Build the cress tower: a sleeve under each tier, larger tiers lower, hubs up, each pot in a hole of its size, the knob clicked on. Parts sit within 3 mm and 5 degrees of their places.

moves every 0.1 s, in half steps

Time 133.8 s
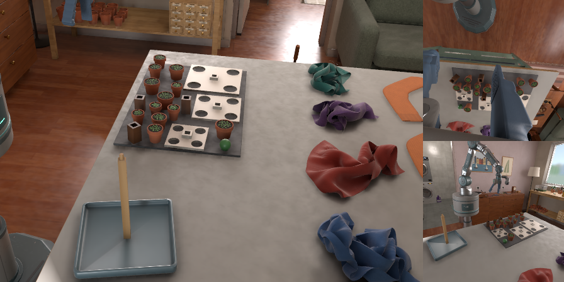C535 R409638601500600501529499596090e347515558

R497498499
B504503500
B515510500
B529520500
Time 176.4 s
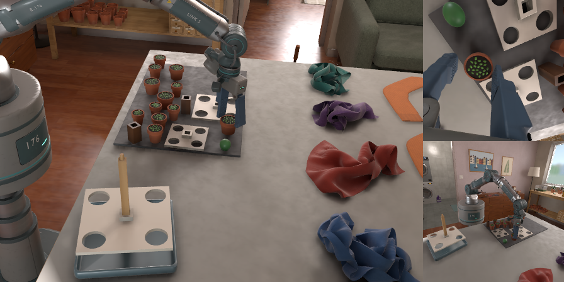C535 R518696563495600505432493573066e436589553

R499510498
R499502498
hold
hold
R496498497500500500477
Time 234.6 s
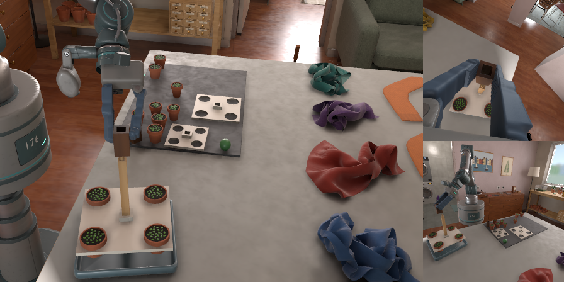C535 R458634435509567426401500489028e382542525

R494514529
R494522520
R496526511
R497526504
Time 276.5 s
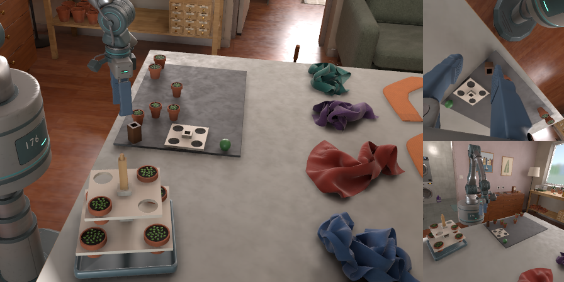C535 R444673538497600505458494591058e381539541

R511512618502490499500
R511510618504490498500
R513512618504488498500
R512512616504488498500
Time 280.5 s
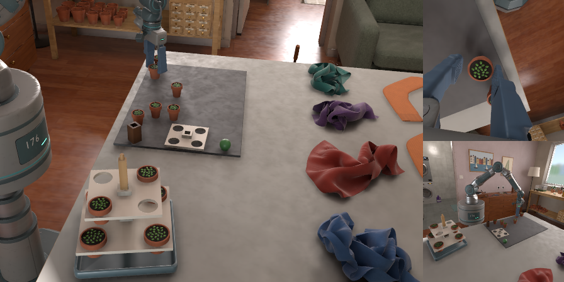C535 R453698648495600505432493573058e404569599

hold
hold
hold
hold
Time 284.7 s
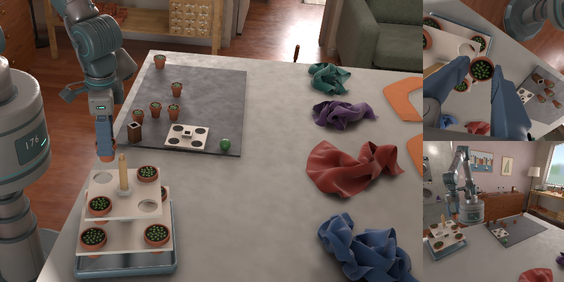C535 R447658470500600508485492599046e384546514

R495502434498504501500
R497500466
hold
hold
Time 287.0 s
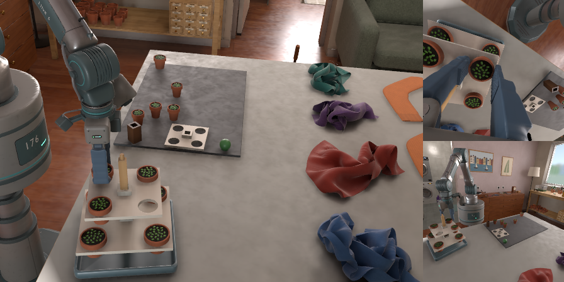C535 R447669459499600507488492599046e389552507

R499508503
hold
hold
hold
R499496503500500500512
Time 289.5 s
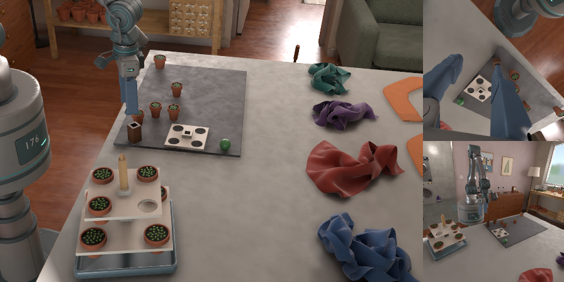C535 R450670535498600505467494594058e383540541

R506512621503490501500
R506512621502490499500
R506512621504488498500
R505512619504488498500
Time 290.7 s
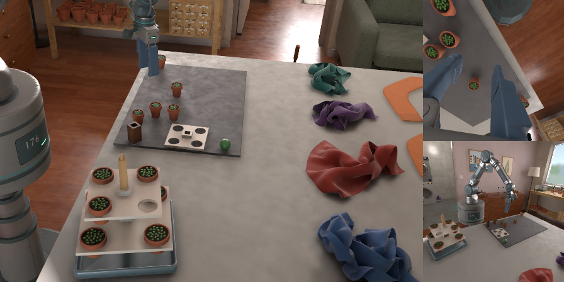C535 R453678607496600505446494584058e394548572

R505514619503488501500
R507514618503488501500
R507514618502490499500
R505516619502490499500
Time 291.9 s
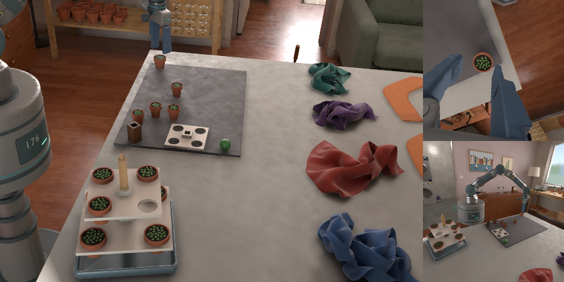C535 R455688669495600504432494573058e402575607

hold
hold
hold
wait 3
R496496497
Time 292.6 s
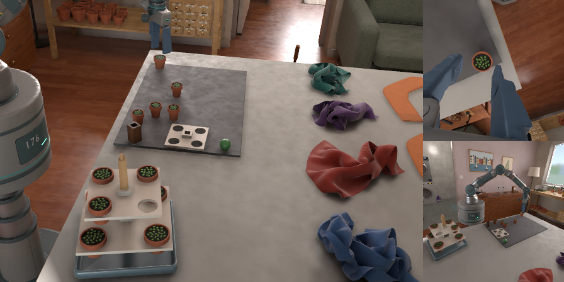C535 R455688669495600505432493573058e402575607

R497496495
hold
hold
hold
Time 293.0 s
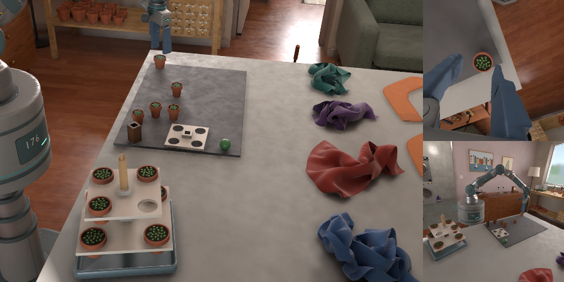C535 R456688669495600505432493573058e402574607

R496512500
R496528500
R496540500
R497538499500498500500
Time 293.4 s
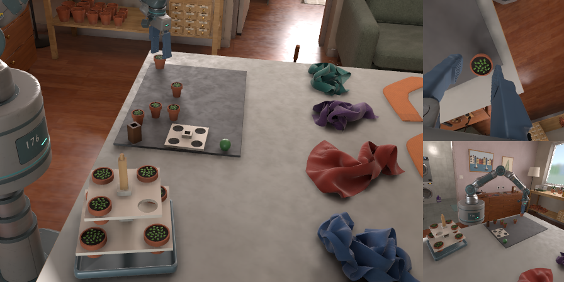C535 R455694669495600505432493573058e403577608

R497528499
R496518497
R498508496
R500502496
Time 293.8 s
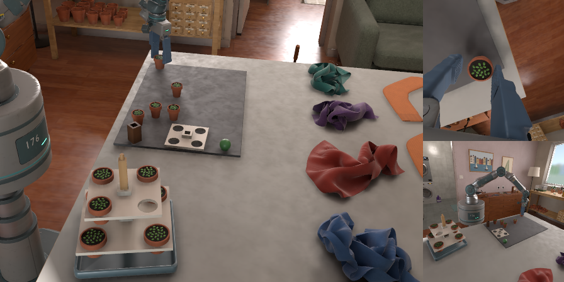C535 R455698669495600505431493572058e404579609

hold
hold
R497496499500500500477
hold
hold
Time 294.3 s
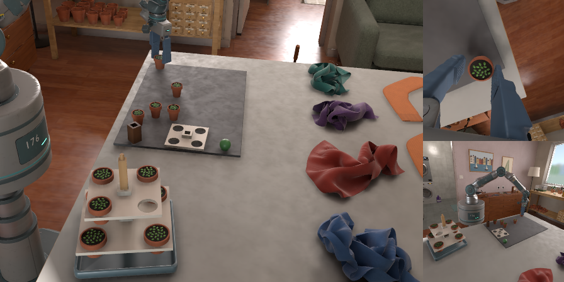C535 R456698669495600505431493572047e405579609

hold
hold
hold
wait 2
R499478487502502499500
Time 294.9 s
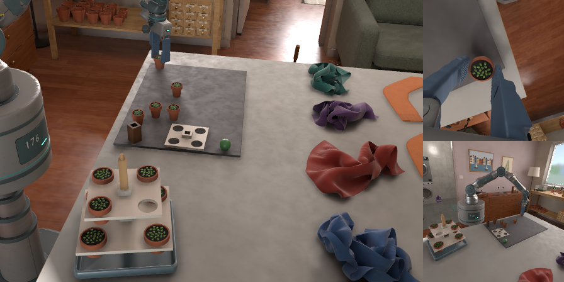C535 R456698669495600505431493572046e405580609

R500460471
R503450437500504500500
R504456405498506501500
R507462387498508501500
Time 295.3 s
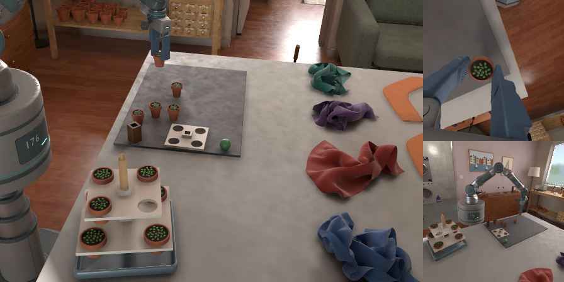C535 R457690655496600506434493575046e403570601

R505466383498508501500
R505468383498508501500
R505470383498508501500
R507470382498510501500
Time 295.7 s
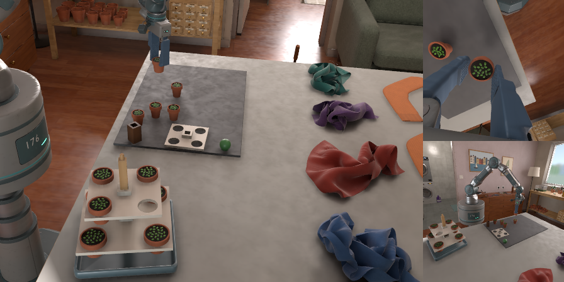C535 R459684632496600506438493578046e402560588

R506472380498510501500
R506472380498510501500
R507474382498508501500
R507474382497508499500
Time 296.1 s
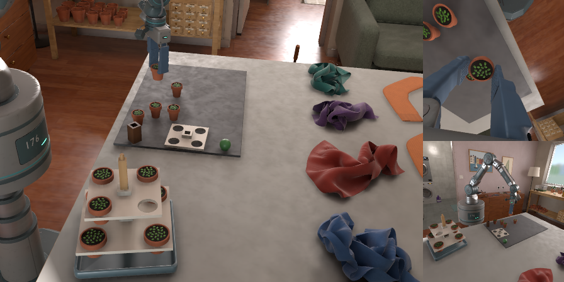C535 R460679608496600507444492582046e399553575

R507474382497510499500
R506472380498510501500
R506474380498510501500
R506476380498510501500
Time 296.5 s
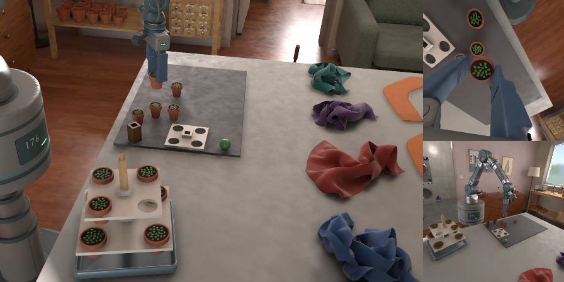C535 R462675587496600507449492586046e397548563

R507474382497510499500
R506474380498510501500
R508474379498510501500
R508476379498510501500
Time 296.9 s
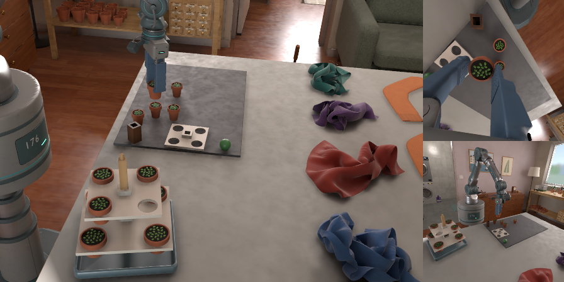C535 R464671564496600507455492589046e394545552

R508476381497510499500
R508476381497510499500
R508476379497510499500
R508476379498510501500
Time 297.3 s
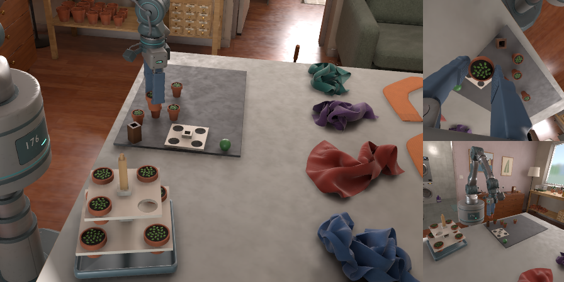C535 R466666537497600507462493592046e392544543

R508476379498510501500
R508476381498510501500
R508478379497510499500
R508478379497510499500
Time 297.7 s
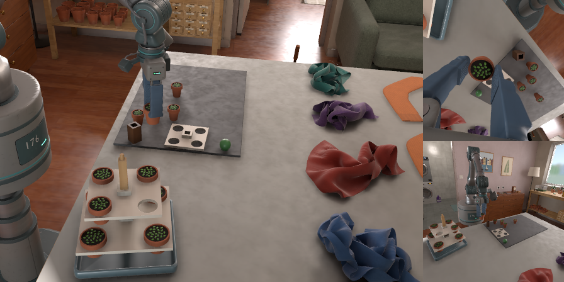C535 R468662513498600507469493595046e393545533

R508478379498510501500
R508480381498510501500
R508480381500510500500
R507482382499510498500
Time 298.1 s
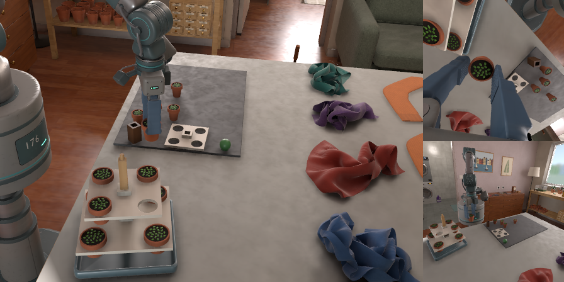C535 R470658489498600508475492597046e395549523

R507482382497510499500
R507484382497510499500
R509486383498508501500
R508488381498508501500
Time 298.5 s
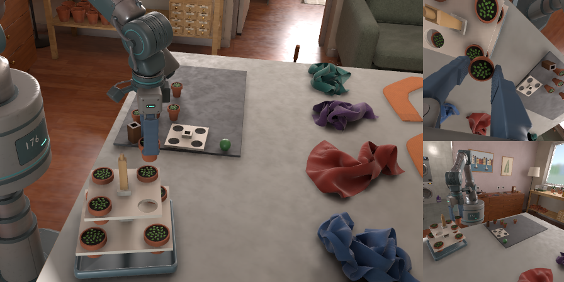C535 R472655465499600508481492598046e398555512

R507492384498508501500
R506496385497508499500
R506504391497508499500
R506516413497506499500
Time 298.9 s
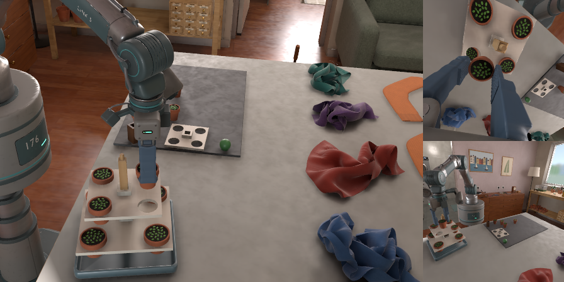C535 R473655442499600508487492599046e403566498

R504524443
R502518475497502499500
hold
hold
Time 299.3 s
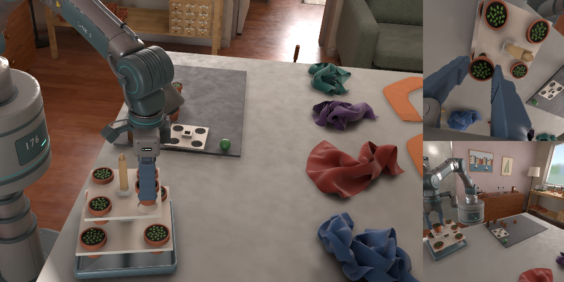C535 R474659437499600507488493599046e405572493

R497496504500500500500
hold
hold
hold
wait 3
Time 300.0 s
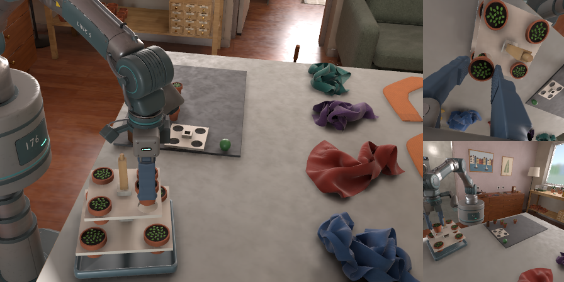C535 R474659437499600507488493599046e405572493

R499496503
R499504503
R498524505
R496542506
R498550505
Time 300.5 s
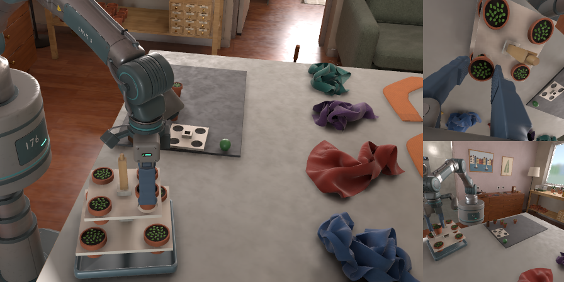C535 R474663437499600507488493599046e406573493

R497542504
R499530503
R497514504
hold
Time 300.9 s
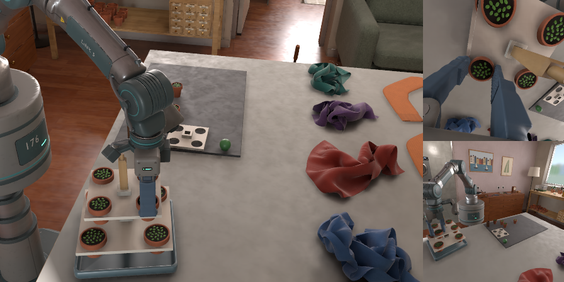C535 R474670437499600507488493599046e407575492

hold
hold
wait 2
R498498505
R499498507
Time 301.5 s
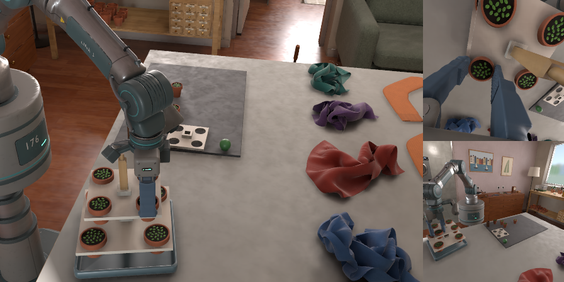C535 R474671437499600507488493599046e407575492

hold
hold
hold
R499496503500500500512
hold
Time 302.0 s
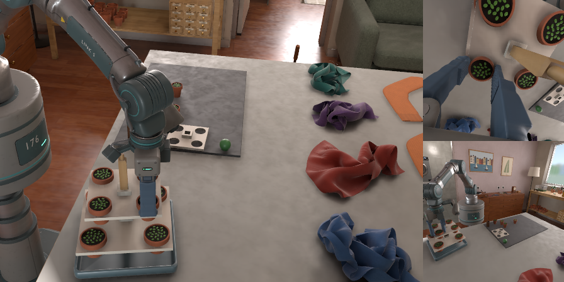C535 R474671437499600507488493599046e407575492

hold
hold
R497488504
R496470506
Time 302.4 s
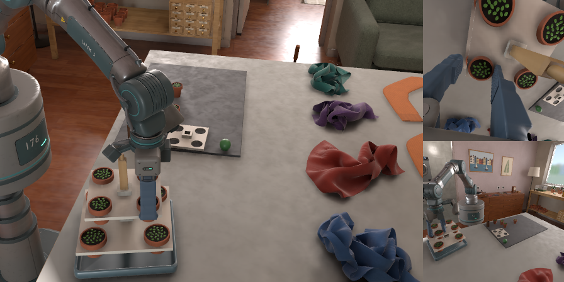C535 R474670438499600507488493599058e407575492

R494450520500498500500
R488444550499492498500
R482452579497488499500
R476470600497484499500
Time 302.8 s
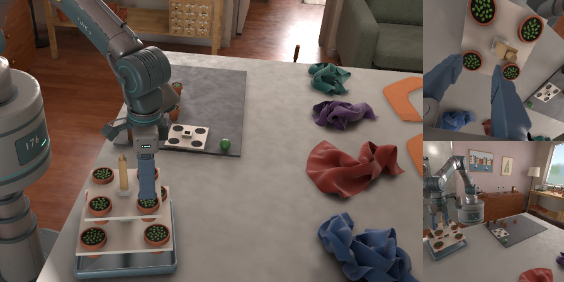C535 R472661446500600506484494598058e403565499

R474490609498484501483
R473504612500482500500
R473510612500482500500
R472512610500482500500
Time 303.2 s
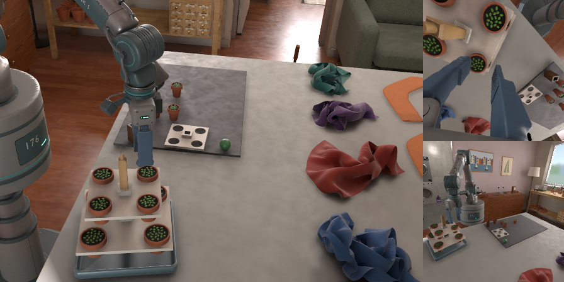C535 R467661467499600505472495596041e397554512

R474516609498482501500
R474518609500480500500
R475520611500480500500
R474520609500480500500
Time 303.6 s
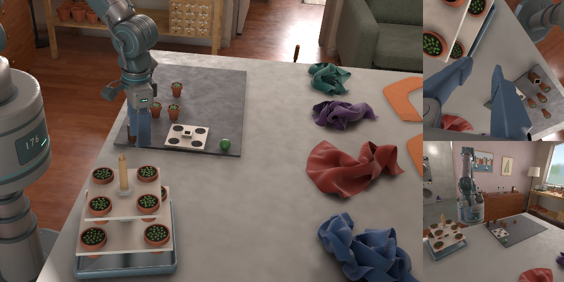C535 R462665486499600503461496592041e393548523

R474522609500480500500
R473524608499480498500
R472526606499480498500
R472528606499482498500
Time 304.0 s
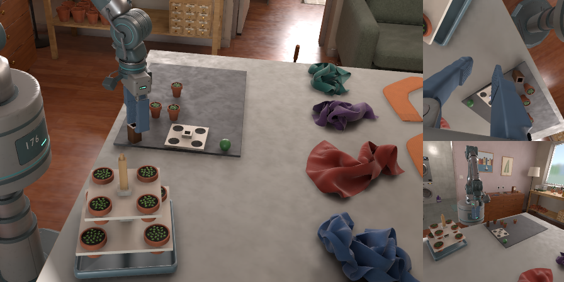C535 R457671510499600501447499585041e389544532

R474532605500482500500
R476534604500482500500
R477540601502482499500
R476546595502484499500
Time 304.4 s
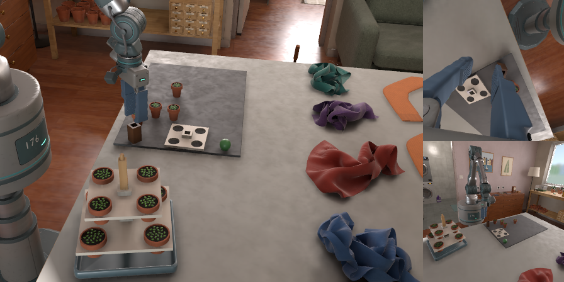C535 R452678531499600500437500577041e390543541

R478550581502486499500
R484548556502490499500
R491540528502494499500
R496522511
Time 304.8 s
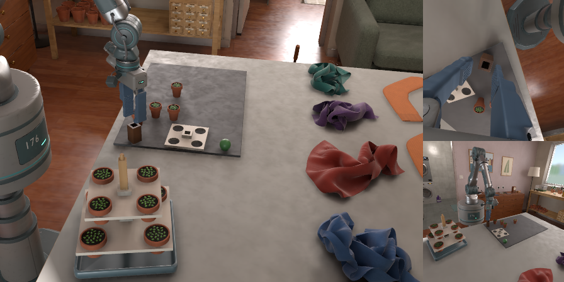C535 R449688544499600500431500573041e395546545

hold
hold
R497498499
hold
